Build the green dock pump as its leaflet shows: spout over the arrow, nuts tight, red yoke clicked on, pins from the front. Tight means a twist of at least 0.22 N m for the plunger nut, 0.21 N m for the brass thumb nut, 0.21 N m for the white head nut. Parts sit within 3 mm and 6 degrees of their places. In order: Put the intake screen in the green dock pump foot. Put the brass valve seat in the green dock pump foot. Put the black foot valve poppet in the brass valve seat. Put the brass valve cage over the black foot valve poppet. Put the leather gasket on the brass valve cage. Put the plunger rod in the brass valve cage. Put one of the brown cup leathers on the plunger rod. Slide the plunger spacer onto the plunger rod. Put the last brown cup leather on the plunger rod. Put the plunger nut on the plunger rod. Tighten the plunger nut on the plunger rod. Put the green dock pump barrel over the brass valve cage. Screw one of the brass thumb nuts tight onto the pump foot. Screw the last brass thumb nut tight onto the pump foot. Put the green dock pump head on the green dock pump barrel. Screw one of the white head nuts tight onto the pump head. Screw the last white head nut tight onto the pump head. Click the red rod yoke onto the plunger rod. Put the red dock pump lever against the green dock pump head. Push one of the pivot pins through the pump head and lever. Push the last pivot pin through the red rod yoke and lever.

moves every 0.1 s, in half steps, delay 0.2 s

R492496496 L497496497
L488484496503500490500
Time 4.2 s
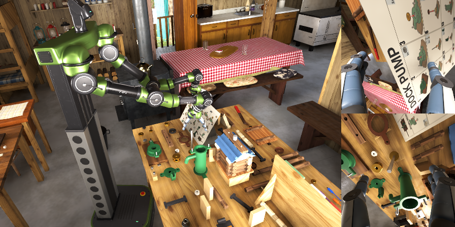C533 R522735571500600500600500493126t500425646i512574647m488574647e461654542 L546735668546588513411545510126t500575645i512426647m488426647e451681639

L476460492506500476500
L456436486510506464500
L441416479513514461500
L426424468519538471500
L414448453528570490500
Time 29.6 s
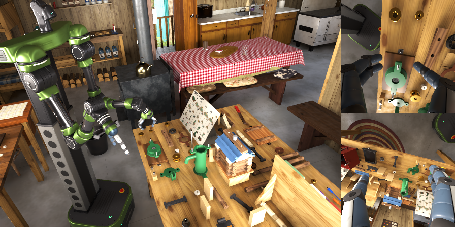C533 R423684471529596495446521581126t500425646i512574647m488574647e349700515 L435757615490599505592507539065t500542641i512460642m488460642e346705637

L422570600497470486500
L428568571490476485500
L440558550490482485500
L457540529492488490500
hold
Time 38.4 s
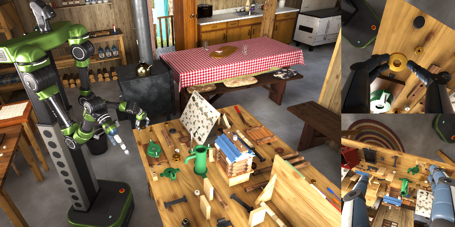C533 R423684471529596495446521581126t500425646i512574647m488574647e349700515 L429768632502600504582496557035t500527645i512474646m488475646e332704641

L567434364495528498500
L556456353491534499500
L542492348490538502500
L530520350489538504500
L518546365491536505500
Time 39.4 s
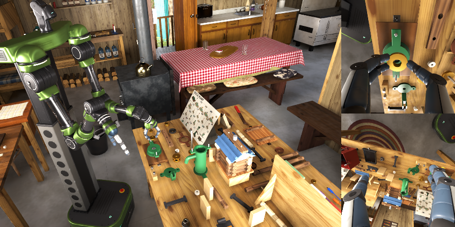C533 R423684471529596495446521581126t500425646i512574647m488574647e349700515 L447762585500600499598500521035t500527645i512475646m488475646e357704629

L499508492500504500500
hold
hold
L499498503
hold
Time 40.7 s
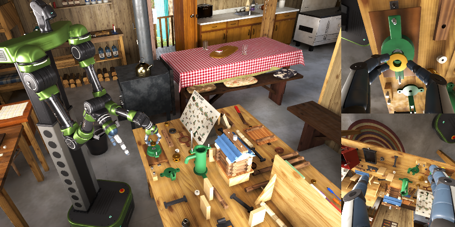C533 R423684471529596495446521581126t500425646i512574647m488574647e349700515 L448770580499600500599501514035t500527645i512475646m488475646e360703627

L499522503
L498514501
hold
hold
hold
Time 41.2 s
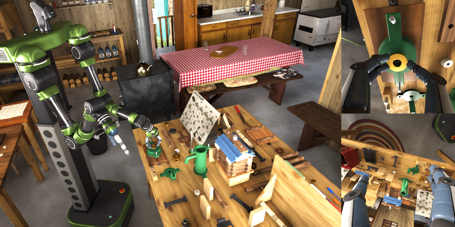C533 R423684471529596495446521581126t500425646i512574647m488574647e349700515 L448775580499600500599501514035t500527645i512475646m488475646e361703626

hold
Lt500482494i500515496m500516495
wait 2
L499500503
L499504503
L499508503
L498510501
L498510501
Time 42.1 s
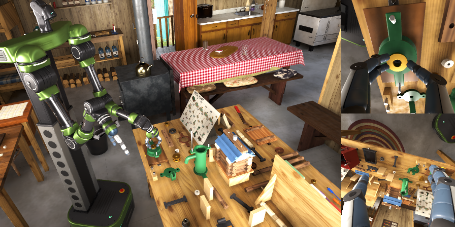C533 R423684471529596495446521581126t500425646i512574647m488574647e349700515 L448776580499600500599501514035t500527645i512475646m488475646e361703626

L498510501
L498510501
L498498501
hold
hold
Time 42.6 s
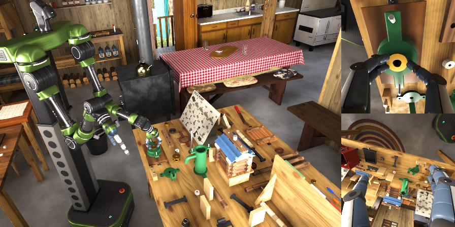C533 R423684471529596495446521581126t500425646i512574647m488574647e349700515 L448777580499600500599501514035t500526645i512474646m488474646e362703626

hold
hold
hold
Lt500490498i500509498m500509498
Lt500499500i500501500m500501500
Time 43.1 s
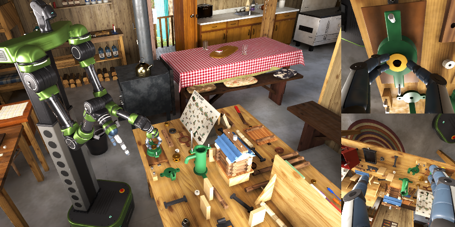C533 R423684471529596495446521581126t500425646i512574647m488574647e349700515 L449777580499600500599501514035t500526645i512474646m488475646e362703626

Lt500501500i500499500m500499500
Lt500502500i500498500m500498500
Lt500503500i500497500m500497500
Lt500507500i500492500m500493500
Lt500511500i500491500m500491500
Lt500512500
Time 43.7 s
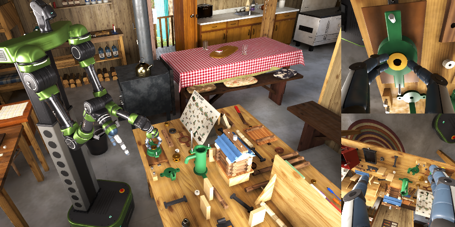C533 R423684471529596495446521581126t500425646i512574647m488574647e349700515 L448777580499600500599501514041t500529645i512471647m488471647e362703626

Lt500509500
Lt500502500
Lt500498501
Lt500496501
hold
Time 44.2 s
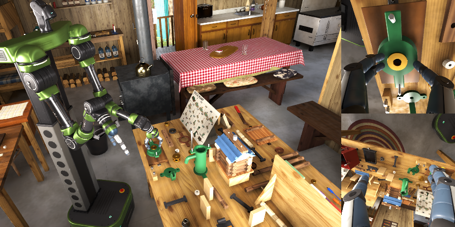C533 R423684471529596495446521581126t500425646i512574647m488574647e349700515 L448777580499600500599501514062t500542645i512463647m488463646e362703626

Lt500498500
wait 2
L496468501i500501500m500501500
L496436506500498500500t500494499i500505499m500505500
L493406522496492501500t500493499
L488398547493482505500t500493499i500506499m500506499
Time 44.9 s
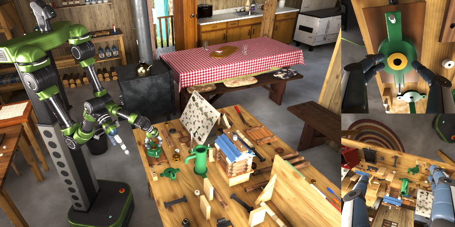C533 R423684471529596495446521581126t500425646i512574647m488574647e349700515 L448775580499600500599501514058t500538646i512464647m488464646e362703626

L477410588495470508500i500503500m500503500
L467426623500462511500t500502501i500499501m500499501
L458448650507456512500t500503501m500498501
L452464663514454514500
L448482669520454514500
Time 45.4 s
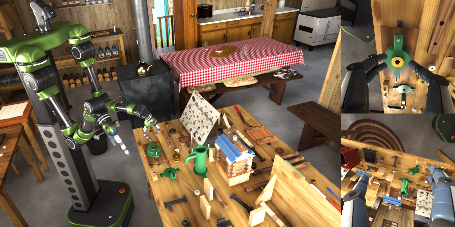C533 R423684471529596495446521581126t500425646i512574647m488574647e349700515 L445758593496600497596505529047t500532645i512468646m488468647e356704631

L444494670522454513500
L441508669521454509500
L439518668519452506500
L439532664515452501500
L442546658511452496500
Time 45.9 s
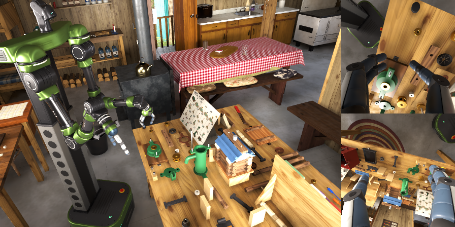C533 R423684471529596495446521581126t500425646i512574647m488574647e349700515 L435756625488599505582508557050t500534646i512467647m488467647e346705637

L446558642505456490500
L452564623498460484500
L460562598493466477500
L468556576491472476500
L480540548493482481500
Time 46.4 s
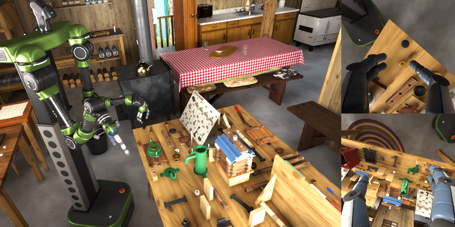C533 R423684471529596495446521581126t500425646i512574647m488574647e349700515 L425765653490599504561503579050t500534646i512467647m488467647e334705638

L488524526496490489500
hold
hold
hold
hold
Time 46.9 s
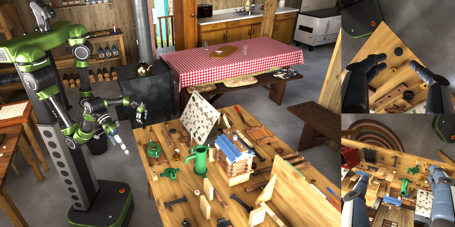C533 R423684471529596495446521581126t500425646i512574647m488574647e349700515 L422771661500600500553500585050t500534646i512467647m488467647e328704635

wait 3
L501524502
L501550502
L501568502
L501572502
L501566502
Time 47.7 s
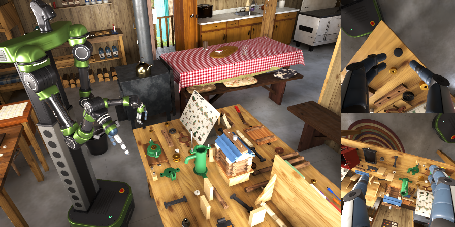C533 R423684471529596495446521581126t500425646i512574647m488574647e349700515 L422776661500600500553500585050t500534646i512467647m488467647e329704635

L501558502
L498548501
L498538501
L498524501
hold
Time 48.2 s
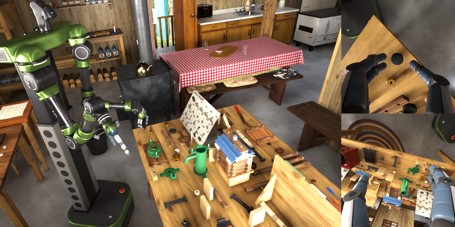C533 R423684471529596495446521581126t500425646i512574647m488574647e349700515 L422787661500600500553500585050t500534646i512467647m488467647e332704636

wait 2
L498500501
hold
Lt500496500i500505500m500505500
Lt500495500
Lt500495500i500505500m500506500
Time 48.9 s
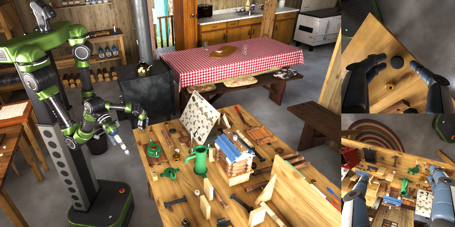C533 R423684471529596495446521581126t500425646i512574647m488574647e349700515 L422790661500600500553500585050t500534646i512467647m488467647e333705636

Lt500495500i500506500m500506500
Lt500495500i500505500m500506500
Lt500495500i500505500m500506500
Lt500495500i500506500m500506500
Lt500495500i500506500m500506500
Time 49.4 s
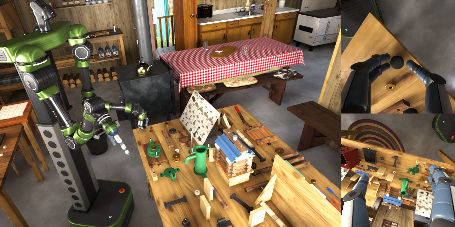C533 R423684471529596495446521581126t500425646i512574647m488574647e349700515 L422790661500600500553500585034t500526646i512475647m488476647e333705636

Lt500495500i500506500m500506500
Lt500495500i500506500m500506500
Lt500498499i500502499m500502499
Lt500495498i500504498m500504498
Lt500491496i500506497m500507497
hold
Lt500491497i500507498
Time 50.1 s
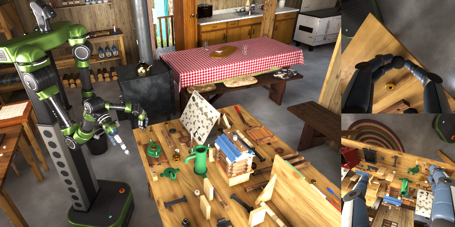C533 R423684471529596495446521581126t500425646i512574647m488574647e349700515 L422790661500600500553500585023t500521646i512481647m488482647e333705636

Lm500507498
hold
hold
L498480501
L499460498
L502432495502502499500
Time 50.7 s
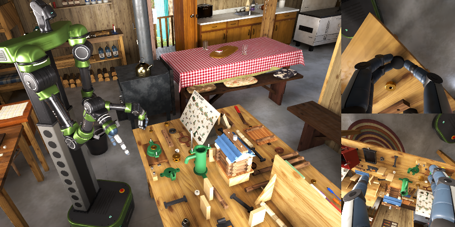C533 R423684471529596495446521581126t500425646i512574647m488574647e349700515 L422790661500600500553500585021t500520645i512481647m488482647e333705636

L509412484504506500500
L521398460508512504500
L537392428510520505500
L548394401508528505500
L553404378507536506500
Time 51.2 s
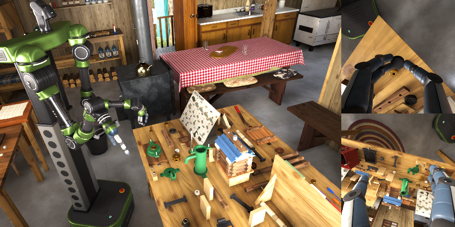C533 R423684471529596495446521581126t500425646i512574647m488574647e349700515 L424776658500600503556498583021t500520645i512481647m488482647e330704636

L552418363500540506500
L547432352496544508500
L542446343494548507500
L538460339491552505500
L537474335491554503500
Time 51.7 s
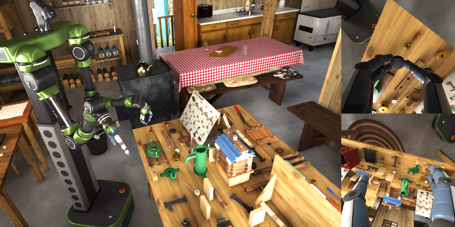C533 R423684471529596495446521581126t500425646i512574647m488574647e349700515 L435759634497600506574498567021t500520645i512481647m488482647e338705639

L534488334491554503500
L533506336490552502500
L533522343491550499500
L530536358492544496500
L527546377493538494500
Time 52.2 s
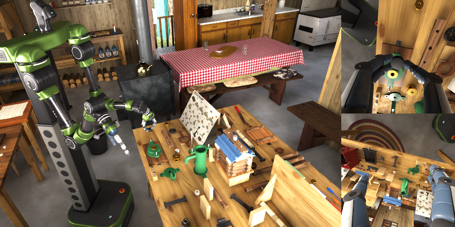C533 R423684471529596495446521581126t500425646i512574647m488574647e349700515 L442756602496600503593503537021t500520645i512481647m488482647e350705635

L522550404493530494500
L518548427495522493500
L511534455496514495500t500493498m500508497
hold
hold
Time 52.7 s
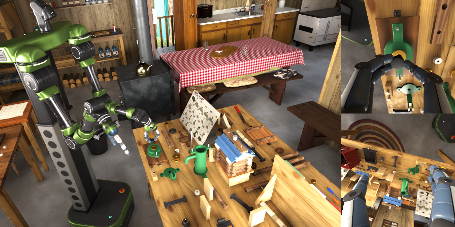C533 R423684471529596495446521581126t500425646i512574647m488574647e349700515 L447764581499600501599501516021t500520645i512481647m488482647e358704628

hold
L498500501
hold
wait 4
L501518504
L504534505501500502500
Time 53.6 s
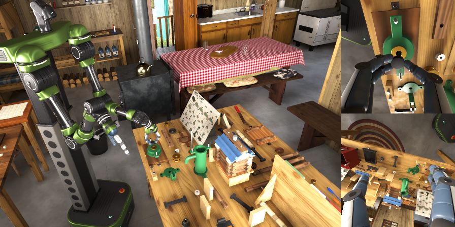C533 R423684471529596495446521581126t500425646i512574647m488574647e349700515 L448766579500600500599500513021t500520645i512482647m488483647e359704627

L504542505
L502538506
hold
L499512503
hold
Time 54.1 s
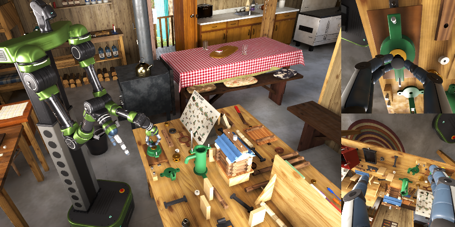C533 R423684471529596495446521581126t500425646i512574647m488574647e349700515 L448772580499600500599501513021t500520645i512482647m488483647e361703626

hold
hold
L498500501
L498504501498500501500
L497508499
L498510501497500499500
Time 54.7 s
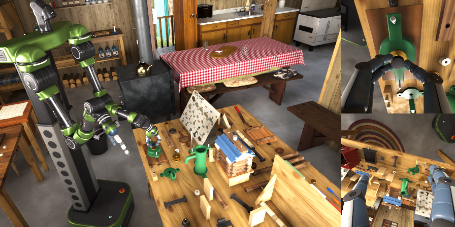C533 R423684471529596495446521581126t500425646i512574647m488574647e349700515 L448773580499600500599501513021t500520645i512482647m488483647e361703626

L498512501
L498512501
L498512501
L498498501
hold
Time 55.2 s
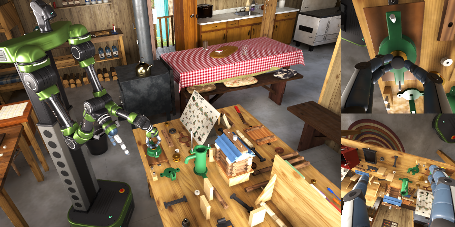C533 R423684471529596495446521581126t500425646i512574647m488574647e349700515 L448775580500600499599500513021t500520645i512482646m488483646e361703626

hold
hold
hold
hold
Lt500495499i500504499m500504499
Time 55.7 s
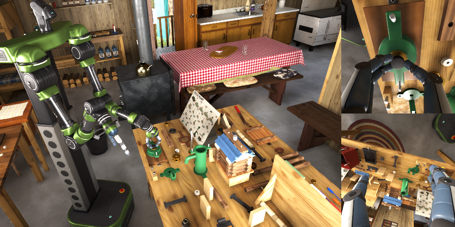C533 R423684471529596495446521581126t500425646i512574647m488574647e349700515 L448775579500600499599500513021t500521645i512482646m488483646e361703626

Lt500499500i500501500m500501500
Lt500501500i500499500m500499500
Lt500502500i500498500m500498500
Lt500503500i500496500m500496500
Lt500505500i500494500m500493500
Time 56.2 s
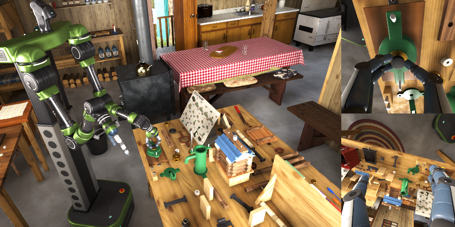C533 R423684471529596495446521581126t500425646i512574647m488574647e349700515 L448775579500600499599500513024t500522646i512481647m488482647e361703626

Lt500508500i500491500m500490500
Lt500506500
hold
hold
hold
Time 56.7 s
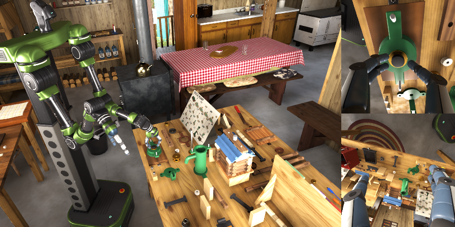C533 R423684471529596495446521581126t500425646i512574647m488574647e349700515 L448775579500600499599500513041t500530646i512472647m488472647e361703626

hold
L498466501t500506500i500494500m500495500
L500434500t500514500i500486500m500486500
L511402496t500517500i500483500m500483500
L528388490503500501500
L554376478503500503500
L575368466504500505500
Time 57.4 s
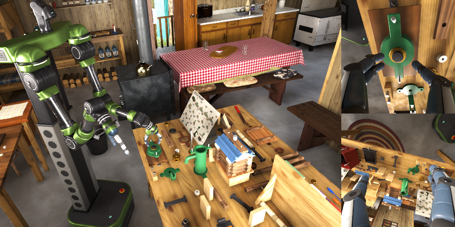C533 R423684471529596495446521581126t500425646i512574647m488574647e349700515 L449767579500600499599500513065t500542646i512460647m488460647e360703626

L592364459504502505500
L598364455501504504500
L601364456501508502500
L599368457500508500500
L590376460499508498500
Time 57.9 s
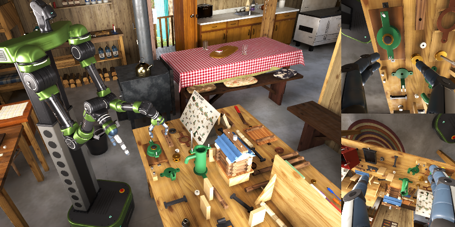C533 R423684471529596495446521581126t500425646i512574647m488574647e349700515 L463743573498600501599502513078t500548646i512453647m488453647e375698618

L580388464499508496500
L563406470
L550424475499506496500
L532450484
L517472494
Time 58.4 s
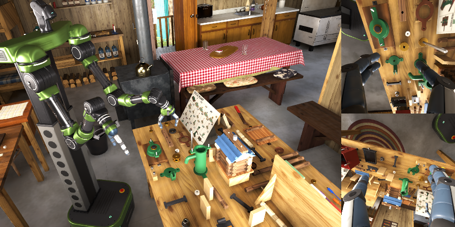C533 R423684471529596495446521581126t500425646i512574647m488574647e349700515 L480720565498600501600502507078t500548646i512453647m488453647e392687608

hold
hold
hold
hold
hold
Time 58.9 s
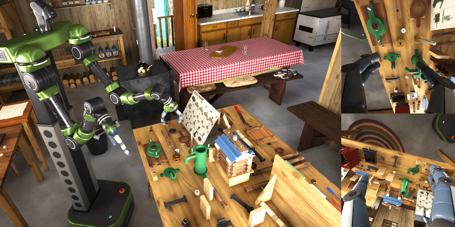C533 R423684471529596495446521581126t500425646i512574647m488574647e349700515 L484714563499600501600501506078t500548646i512453647m488453647e396683605

hold
R499504503 L499504503
R499514503e502516499 L497514503e502514499
R497528503e502530499 L497528503e502528499
R497542503e504546499 L497544503e502544499
R499556503e500554500 L498556501e502552499
R499566503e495560504 L498566501e500556500
R499568503e495560504 L498568501e500558500
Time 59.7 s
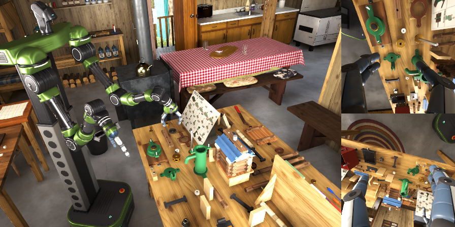C533 R423687471529596495446521581126t500425646i512574647m488574647e349704515 L484718563500600501600500506078t500548646i512453647m488453647e396686605

R496562501e496560501 L499564503e500558500
R496558501e500558500 L499558503e502558499
R496556501e502558499 L499556503e502558499
R499558503e502558499 L499558503e502558499
R499556503e504558499 L499556503e502556499
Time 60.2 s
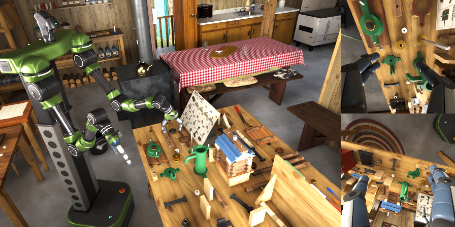C533 R423700471529596495446521581126t500425646i512574647m488574647e348715515 L484731563499600501600500506078t500548646i512453647m488453647e396698605

R499556503e504558499 L499556503e502556499
R499556503e502558499 L497556503e502556499
R499554503e504556499 L497554503e502556499
R499554503e504556499 L496554501e502556499
R497556503e502558499 L498556501e502556499
